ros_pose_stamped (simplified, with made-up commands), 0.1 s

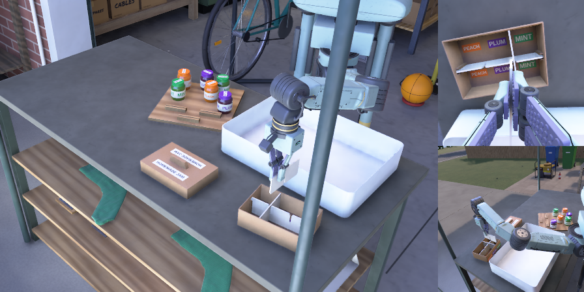R 830 -67 165, -1 0 -100, -43 -90 1, 2. Base. Camera 1828 72 957, -78 -24 -58, -31 95 3
pose: {position: {x: 0.8298, y: -0.0674, z: 0.1645}, orientation: {x: 0.976, y: -0.220, z: -0.004, w: 0.003}}
gripper: {position: 0.0018}
base: {forward: 0.0000, left: 0.0000, turn_left: 0.000}

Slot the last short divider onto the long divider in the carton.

pose: {position: {x: 0.8670, y: -0.0378, z: 0.1479}, orientation: {x: 0.985, y: -0.171, z: 0.002, w: 0.000}}
gripper: {position: 0.0000}
base: {forward: -0.0003, left: -0.0001, turn_left: 0.000}
